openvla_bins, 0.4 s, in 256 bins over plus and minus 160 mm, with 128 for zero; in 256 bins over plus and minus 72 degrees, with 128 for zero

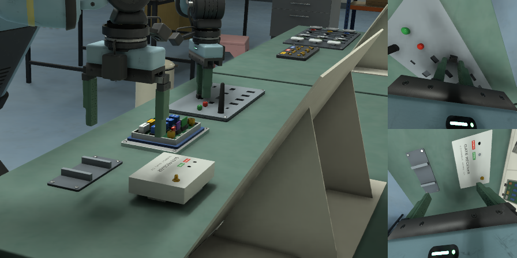R -106 -10 1003, -4 95 30, 92 15 -35, 109. L 24 -92 1575, -4 95 30, -33 -29 90, 27. Base. Camera 412, 5 -95 -30

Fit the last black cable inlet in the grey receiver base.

128 128 128 128 128 128 254 128 131 129 128 128 128 62 128 128 128
